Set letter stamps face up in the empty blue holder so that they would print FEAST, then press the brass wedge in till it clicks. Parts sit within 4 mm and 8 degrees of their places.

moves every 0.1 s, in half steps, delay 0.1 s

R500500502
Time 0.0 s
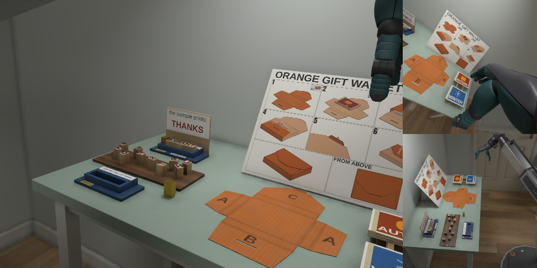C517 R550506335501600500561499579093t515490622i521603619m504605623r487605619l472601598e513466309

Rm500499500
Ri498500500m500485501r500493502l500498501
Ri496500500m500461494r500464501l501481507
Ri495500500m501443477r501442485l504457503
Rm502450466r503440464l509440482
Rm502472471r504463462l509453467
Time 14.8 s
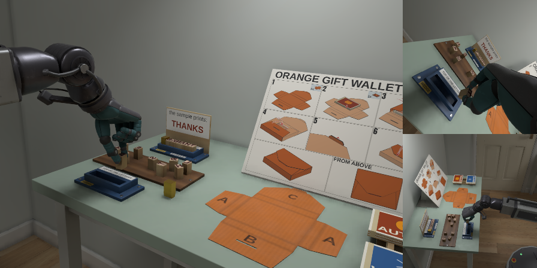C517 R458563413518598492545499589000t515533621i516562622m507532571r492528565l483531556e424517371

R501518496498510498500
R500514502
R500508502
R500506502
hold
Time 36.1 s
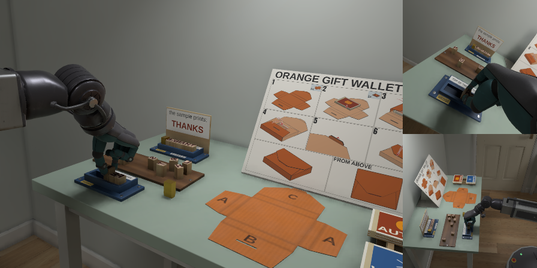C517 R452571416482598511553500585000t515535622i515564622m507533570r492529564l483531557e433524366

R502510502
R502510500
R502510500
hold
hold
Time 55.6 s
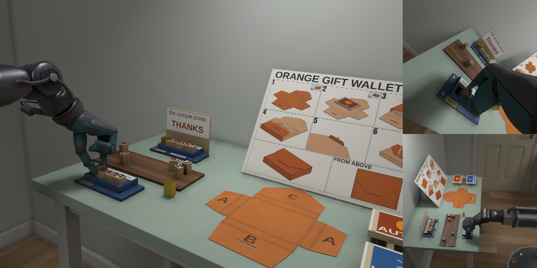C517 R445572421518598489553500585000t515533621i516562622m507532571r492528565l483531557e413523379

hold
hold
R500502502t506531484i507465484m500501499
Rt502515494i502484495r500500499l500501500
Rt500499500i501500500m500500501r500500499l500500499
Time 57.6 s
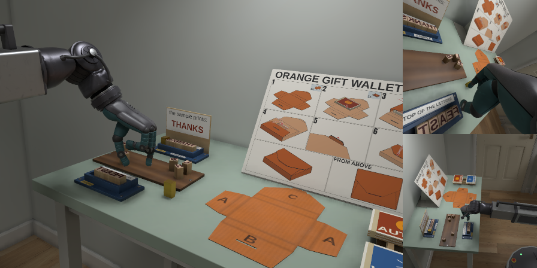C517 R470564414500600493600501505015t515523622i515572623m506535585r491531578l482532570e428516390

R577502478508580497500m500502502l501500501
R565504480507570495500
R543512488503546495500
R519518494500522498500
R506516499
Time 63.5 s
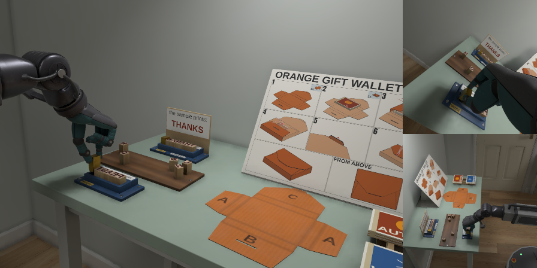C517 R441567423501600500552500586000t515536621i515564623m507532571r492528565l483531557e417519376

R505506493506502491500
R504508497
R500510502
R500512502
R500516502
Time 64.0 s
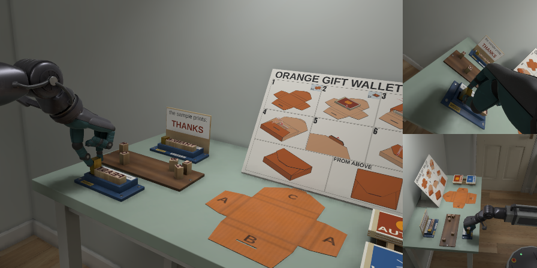C517 R442568422506600504553493585000t515536621i515564623m507532571r492528565l483531557e415522373

R500520502
R502500502
hold
hold
hold
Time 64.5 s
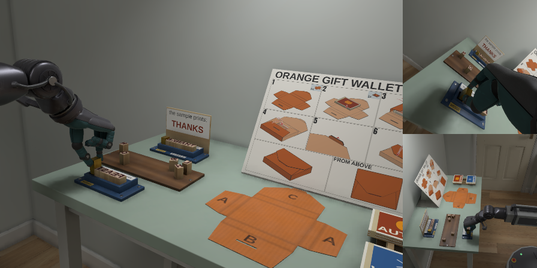C517 R442568422506600504553493585000t515536621i515564623m507532571r492528565l483531557e415522373

hold
hold
R500498502
R500492502
R500490502
hold
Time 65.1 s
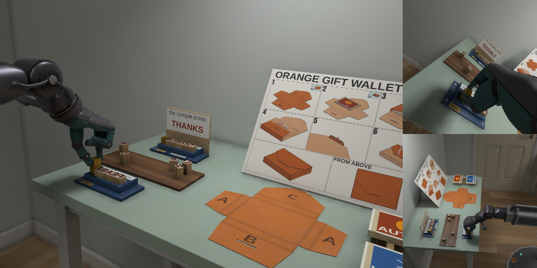C517 R442567422506600504553493585000t515536621i515564623m507532571r492528565l483531557e415521373

R500498502
hold
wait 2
R502502500
R502504498
R502508498
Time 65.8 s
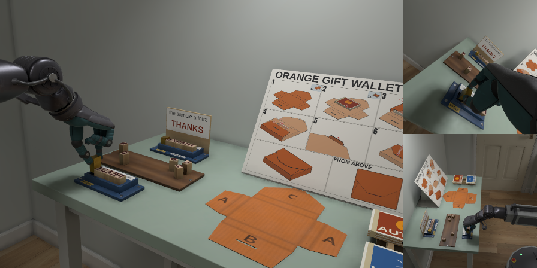C517 R442567422506600504553493585000t515536621i515564623m507532571r492528565l483531557e415521373

R502510498
R502512500
R500512500
R500512502
R500512502
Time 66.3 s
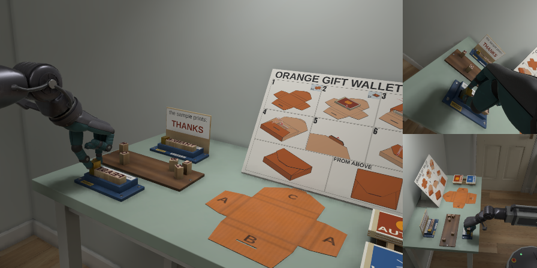C517 R442570422506600504553493585000t515536621i515564623m507532571r492528565l483531557e415523373

R500512502
R500510502
hold
hold
R502506500
R502510500
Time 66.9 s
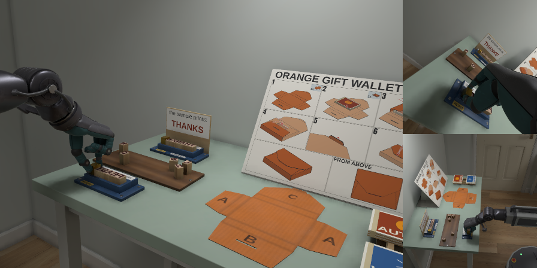C517 R442572422506600504553493585000t515536621i515565623m507532571r492528565l483531557e414524373

R500514500
R500516502
R502516502
hold
hold
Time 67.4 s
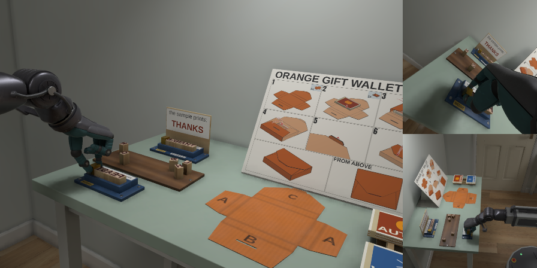C517 R441572422506600504553493585000t514537620i515565623m507532571r492528565l483531557e414525373

R502506502
R502498502
R502496502
R502496500
R502496500
hold
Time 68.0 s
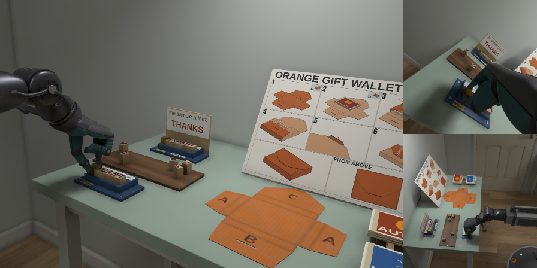C517 R441572422506600504553493585000t515536621i515565623m507532571r492528565l483531557e414525373

hold
R502500502t503522490i504473492
R502502502t499500500i499500500r500500501
Rt500500499i500501500r500500499
R502500500t500501499i500502500r500500499
Rt500501499i500501500r500500499
R502498500t500500499i500501500
Rt500496500i500505500m500500501r500500501l500500501
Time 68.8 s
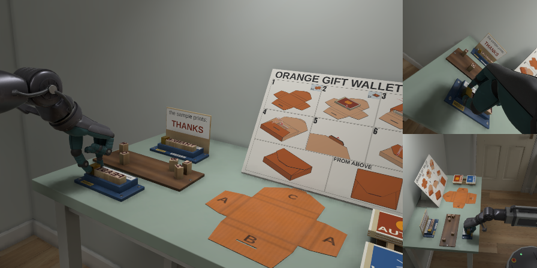C517 R442572422506600504553493585002t515533621i515568623m507532571r493528565l483531557e414525373

R500494502t500488501i500510500m500500506r499501505l499500502
R500478502i500509500m500502511r499501505l499500509
R500458500i500504500m500503507r499502509l499501507
R499430494499500504500i500499500m500502505r500501504l500500505
R496410489497500507500t501500500i500497499m500501503r500501503l501500505
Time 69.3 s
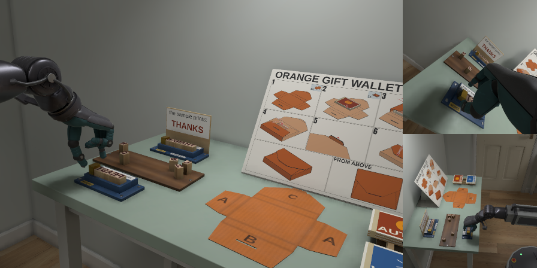C517 R441565422506600504553494585019t514522622i515577623m507534580r492530573l482531564e414521373

R490408479495500507500i500497499m500501503r500501504l500501505
R485420474495500507500i500498500m500501503r500501503l500501502
R488448480495500507500m499501503r500501502l500501502
R494472489l500501502
R499488496m500501502
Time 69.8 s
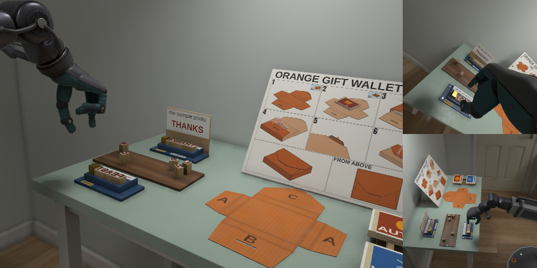C517 R438546416500600500553500585017t515522622i515573623m506536585r492531577l482532569e414503370

R500494498
R500498500l500500501
R500498500
hold
hold
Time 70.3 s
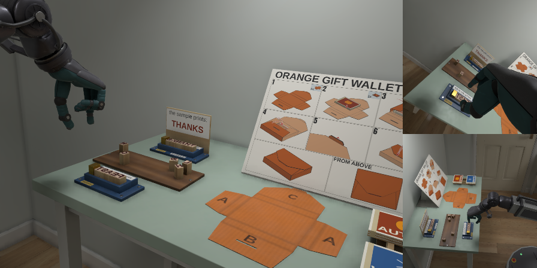C517 R438544415500600500553500585018t515522622i515573623m507536586r492532578l482532570e414501369

hold
hold
hold
hold
hold
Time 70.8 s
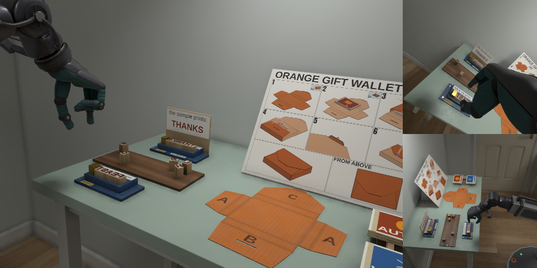C517 R438544415500600500553500585018t515522622i515573623m507536586r492532578l482532570e414501369

hold
hold
hold
hold
hold
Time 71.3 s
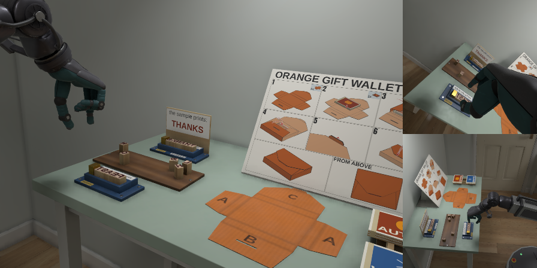C517 R438544415500600500553500585018t515522622i515573623m507536586r492532578l482532570e414501369

done
